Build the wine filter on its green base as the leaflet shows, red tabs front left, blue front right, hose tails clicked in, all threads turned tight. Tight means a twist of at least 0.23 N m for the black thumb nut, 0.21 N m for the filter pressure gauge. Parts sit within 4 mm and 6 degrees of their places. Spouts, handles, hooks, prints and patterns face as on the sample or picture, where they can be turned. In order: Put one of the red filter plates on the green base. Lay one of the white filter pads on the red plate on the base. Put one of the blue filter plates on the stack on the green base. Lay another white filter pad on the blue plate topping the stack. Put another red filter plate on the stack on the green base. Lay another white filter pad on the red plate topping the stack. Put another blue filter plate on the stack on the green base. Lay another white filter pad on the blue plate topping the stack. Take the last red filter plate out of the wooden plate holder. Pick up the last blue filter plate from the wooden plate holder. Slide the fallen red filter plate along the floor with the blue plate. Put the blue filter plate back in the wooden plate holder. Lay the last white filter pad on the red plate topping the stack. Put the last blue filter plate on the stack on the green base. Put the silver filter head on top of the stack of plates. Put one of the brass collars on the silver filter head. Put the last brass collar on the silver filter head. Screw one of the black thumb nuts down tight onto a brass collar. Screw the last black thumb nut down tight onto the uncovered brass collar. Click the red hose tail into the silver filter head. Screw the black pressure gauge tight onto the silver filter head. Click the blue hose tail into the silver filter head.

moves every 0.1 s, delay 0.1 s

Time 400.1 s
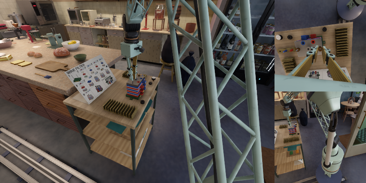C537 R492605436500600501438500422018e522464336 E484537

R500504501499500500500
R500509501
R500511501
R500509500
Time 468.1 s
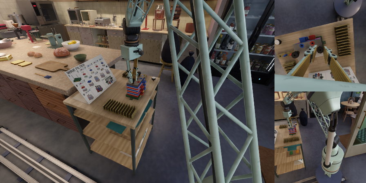C537 R493609436500600500425500434031e522466338 E484537

R499500502501540501500
R499500502501540501500
R499500502501540500500
R500500502501541501500
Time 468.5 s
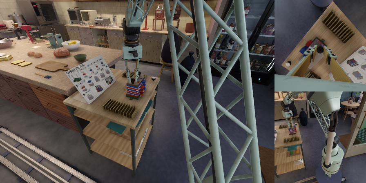C537 R492609436500600500401500489031e522466338 E484537

R500500502501541501500
R500500502501540500500
R500500502500540501500
R500500502500541501500
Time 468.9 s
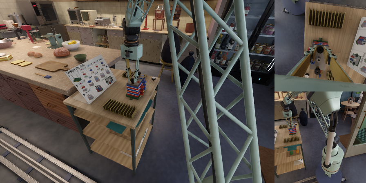C537 R492609436500600500413500548031e521466338 E484537

R500500502501540500500
R501500502501540500500
R501500502501540501500
R501500501500541501500
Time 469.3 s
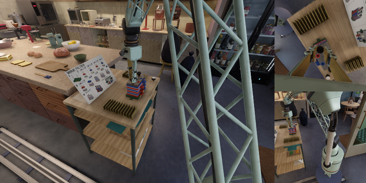C537 R492609436500600500456500590031e521466338 E484537

R501500501501541500500
R501500501501540500500
R501500501500540500500
R501500501500541501500
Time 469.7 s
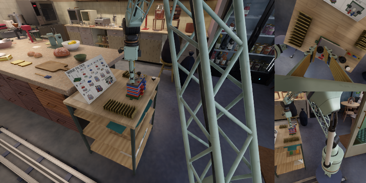C537 R492609437500600500516500599031e521466338 E484537

R501500501501541500500
R501500500500540500500
R501500500500537500511
R501500500501530500500
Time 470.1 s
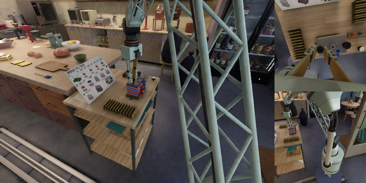C537 R492609437500600500570500571031e522466338 E484537

R501500500500517500500
R500500500500498500500
R500500500500481500500
R500500500500468500500
